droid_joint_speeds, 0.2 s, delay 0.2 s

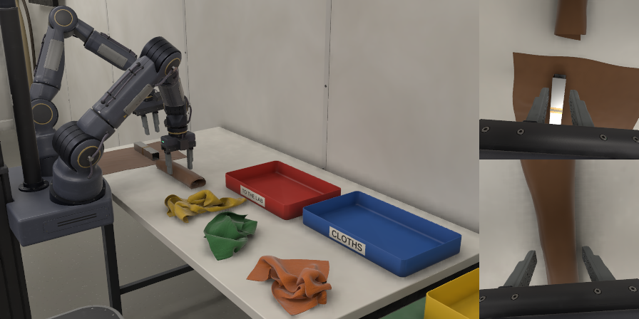R joints -10 49 18 99 -43 51 -35, 453 -37 835, 0 0 -100, 100 1 0, 67. L joints -3 25 8 107 -32 50 -60, 454 178 922, 10 0 -100, -100 0 -10, 30. Torso joints 482. Base. Camera -380 -1702 1504, 51 79 -33, 84 -55 -2

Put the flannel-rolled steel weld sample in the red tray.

[0.00, 0.03, -0.02, 0.00, -0.02, -0.03, 0.02, 0.39, 0.00, 0.00, 0.00, 0.00, 0.00, 0.00, 0.00, 0.72, 0.000, 0.000, 0.000, 0.00]
